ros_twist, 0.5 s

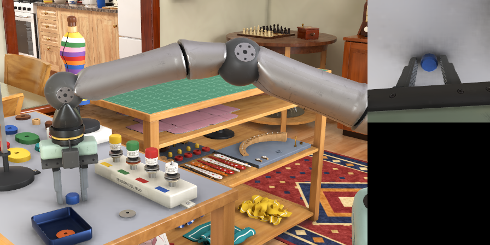R 710 211 15, 0 0 -100, -83 -56 0, 39. Base. Camera 207 1084 465, 27 -92 -29, -96 -28 0

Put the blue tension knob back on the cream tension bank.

twist: {linear: {x: -0.001, y: 0.000, z: -0.001}, angular: {x: 0.00, y: 0.00, z: 0.02}}
gripper: {position: 0.000}
cmd_vel: {linear: {x: 0.000, y: 0.000}, angular: {z: 0.000}}
